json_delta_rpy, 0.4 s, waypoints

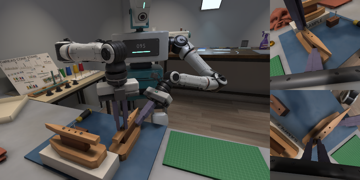R 546 -99 107, 0 0 -100, -23 97 0, 16. L 455 -38 56, 48 -65 -59, -81 -59 -1, 0. Camera 982 -40 422, -92 -1 -38, 1 100 -6

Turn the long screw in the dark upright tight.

{"right": {"position": {"x": 0.9, "y": 0.4, "z": -1.0}, "rotation": {"roll": 0.1, "pitch": -0.1, "yaw": 24.4}, "grip": 0.00}, "left": {"position": {"x": -0.7, "y": 2.2, "z": -14.6}, "rotation": {"roll": 1.6, "pitch": 1.5, "yaw": 0.2}}}
